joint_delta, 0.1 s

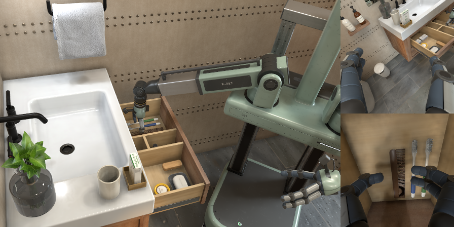R joints 77 67 158 0 -67 61, 174 -690 641, 0 0 -100, -73 -68 0, 48, tips 0 -33 129, 12 32 131, -12 32 131. L joints 4 101 47 59 -85 -5, 568 0 1083, 26 -84 -48, -94 -11 -31, 126, tips 0 75 145, 12 -74 147, -12 -74 147. Torso joints 598. Camera 1280 -129 1879, -69 -25 -67, -42 90 10

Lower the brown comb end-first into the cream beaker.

R500485506498515501501t500500501i500501500m500500500
